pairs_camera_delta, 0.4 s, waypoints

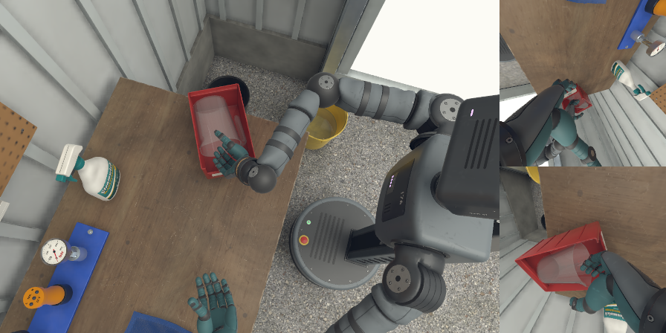R -75 -66 927, -65 -65 39, 13 41 90, 60, tips 15 9 124, 21 84 125, 4 84 125, -12 85 122, -27 87 109. L -111 237 703, -38 -93 6, 4 -8 -100, 96, tips 15 36 107, 21 -129 107, 4 -131 108, -12 -131 104, -31 -125 83. Camera 1021, 1 -29 -96

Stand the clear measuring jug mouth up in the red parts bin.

R: position x=-7 y=-14 z=+14 rotation rx=+0.0 ry=+0.2 rz=+0.5 grip=-11 thumb thumb_x=+0 thumb_y=+6 thumb_z=+0 index index_x=+0 index_y=-5 index_z=+0 middle middle_x=+0 middle_y=-5 middle_z=+0 ring ring_x=+0 ring_y=-5 ring_z=+0 little little_x=+0 little_y=-7 little_z=+0 | L: position x=+0 y=+0 z=+0 rotation rx=-0.1 ry=+0.0 rz=+0.0 thumb thumb_x=+0 thumb_y=+0 thumb_z=+0 index index_x=+0 index_y=+0 index_z=+0 middle middle_x=+0 middle_y=+0 middle_z=+0 ring ring_x=+0 ring_y=+0 ring_z=+0 little little_x=+0 little_y=-1 little_z=+0
